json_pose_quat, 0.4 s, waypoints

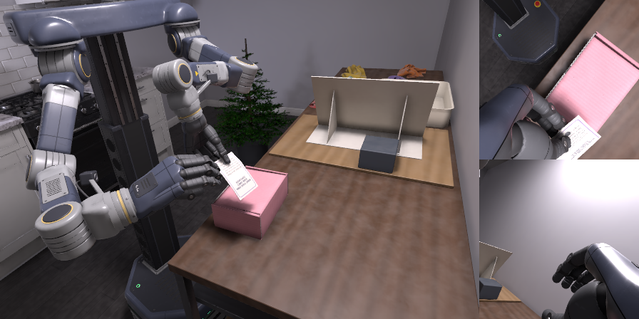R 606 -220 275, 17 84 -52, 37 44 82, 37, tips 15 21 124, 21 72 125, 3 73 125, -12 73 122, -27 75 109. L 506 -66 214, 74 11 -66, 67 -15 73, 0, tips 15 -39 124, 21 -52 125, 5 -48 125, -13 -47 121, -28 -64 109. Base. Camera 988 -520 587, -60 63 -49, 75 65 -8
{"right": {"position": [0.606, -0.220, 0.275], "rotation": [0.020, -0.209, -0.847, -0.488], "gripper": 0.037, "thumb": [0.015, 0.021, 0.124], "index": [0.021, 0.072, 0.125], "middle": [0.003, 0.073, 0.125], "ring": [-0.012, 0.073, 0.122], "little": [-0.027, 0.075, 0.109]}, "left": {"position": [0.506, -0.066, 0.214], "rotation": [0.228, 0.677, 0.611, 0.341], "gripper": 0.000, "thumb": [0.015, -0.039, 0.124], "index": [0.021, -0.052, 0.125], "middle": [0.005, -0.048, 0.125], "ring": [-0.013, -0.047, 0.121], "little": [-0.028, -0.064, 0.109]}, "base": [0.000, 0.000, 0.000]}

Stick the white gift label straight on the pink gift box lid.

{"right": {"rotation": [0.019, -0.210, -0.847, -0.488], "index": [0.020, 0.073, 0.125], "middle": [0.004, 0.072, 0.124]}, "left": {"position": [0.506, -0.065, 0.214], "thumb": [0.013, -0.052, 0.119], "index": [0.020, -0.046, 0.122], "middle": [0.004, -0.041, 0.122], "little": [-0.027, -0.064, 0.109]}, "base": [-0.001, -0.026, 0.139]}
